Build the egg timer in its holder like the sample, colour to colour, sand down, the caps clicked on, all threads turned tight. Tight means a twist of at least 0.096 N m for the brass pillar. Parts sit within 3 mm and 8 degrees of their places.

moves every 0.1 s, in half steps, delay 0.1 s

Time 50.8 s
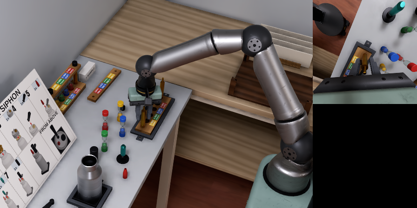C541 R512816592500600500404500470028e593718582

R500500500500396500500
R500500500500396500500
R500500500500396500500
R500500500500424500500
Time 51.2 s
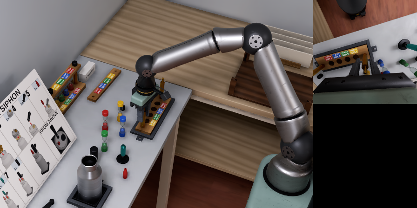C541 R512816592500600500455501411028e594720588

R500500500499466501500
hold
hold
R500500500500502500472
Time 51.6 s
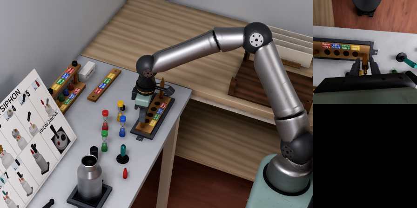C541 R512816592500600500479500402028e595722591

hold
hold
hold
hold
R500500500500528500500
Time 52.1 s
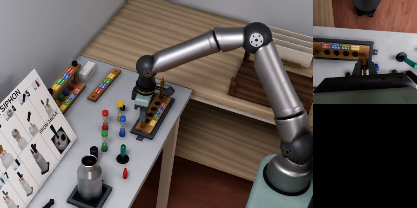C541 R512816592500600500478500402017e595722591

R500500500500572500500
R500500500500600500500
R500500500500606500500
R500500500500606500500
